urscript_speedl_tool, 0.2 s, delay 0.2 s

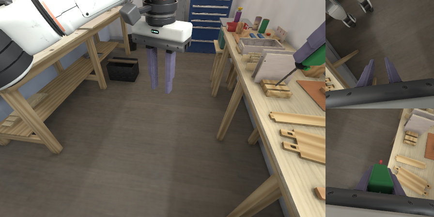R 329 148 329, 0 92 39, 100 0 0, 42. L -4 256 367, 1 100 1, -88 0 48, 34. Base. Head 0 43. Camera 496, 0 68 73, 100 0 0

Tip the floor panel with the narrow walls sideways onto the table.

speedl(in_tool([-0.002, 0.003, 0.000, 0.00, 0.00, 0.00]), a=5) # right
rq_move(192) # right
speedl(in_tool([-0.004, -0.004, 0.001, 0.00, 0.00, 0.00]), a=5) # left
rq_move(188) # left
set_base([0.000, 0.000, 0.05])
set_head([0.00, 0.00])
